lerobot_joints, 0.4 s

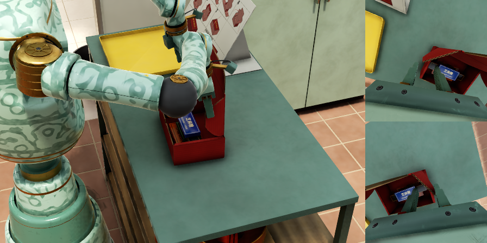R joints 88 33 -96 102 101 -95 110, 488 -138 197, 17 -3 -98, -18 -98 0, 40. L joints 88 29 -97 98 102 -94 108, 491 115 195, 16 2 -99, 15 -99 1, 40. Torso joints 386. Base. Camera 42 -1409 1228, 22 75 -63, 96 -29 -2
{"right_j1.pos": 88.0, "right_j2.pos": 33.1, "right_j3.pos": -96.5, "right_j4.pos": 101.7, "right_j5.pos": 100.7, "right_j6.pos": -95.1, "right_j7.pos": 110.2, "right_grip.pos": 36, "left_j1.pos": 88.2, "left_j2.pos": 29.2, "left_j3.pos": -97.0, "left_j4.pos": 98.3, "left_j5.pos": 102.0, "left_j6.pos": -94.1, "left_j7.pos": 108.4, "left_grip.pos": 36, "t1.pos": 386.2, "forward.pos": 0.0, "left.pos": 0.0, "turn_left.pos": 0.0}

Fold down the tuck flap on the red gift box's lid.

{"right_j1.pos": 92.5, "right_j2.pos": 36.6, "right_j3.pos": -87.9, "right_j4.pos": 93.5, "right_j5.pos": 124.3, "right_j6.pos": -103.7, "right_j7.pos": 67.5, "right_grip.pos": 38, "left_j1.pos": 91.1, "left_j2.pos": 32.1, "left_j3.pos": -90.9, "left_j4.pos": 87.6, "left_j5.pos": 124.5, "left_j6.pos": -99.2, "left_j7.pos": 84.5, "left_grip.pos": 38, "t1.pos": 386.3, "forward.pos": 0.0, "left.pos": 0.0, "turn_left.pos": 0.0}
